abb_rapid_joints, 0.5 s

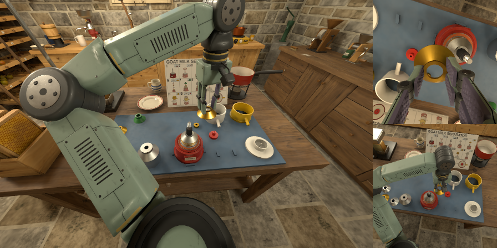R joints -46 116 59 109 55 107 90, 583 -112 269, 1 -1 -100, -27 96 -1, 32. Torso joints 617. Base. Head -5 45. Camera 237 -7 530, 70 -6 -71, -9 -100 0
MoveAbsJ [-46.3,115.7,59.4,108.6,54.6,106.8,89.6], vmax, fine, tool0;
g_MoveTo 32.4;
Set_torso [617.5];
Set_base [0.0,0.0,0.0];
Set_head [-4.9,45.0];

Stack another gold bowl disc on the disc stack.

MoveAbsJ [-56.0,110.5,55.2,114.8,55.0,109.8,93.0], vmax, fine, tool0;
g_MoveTo 22.7;
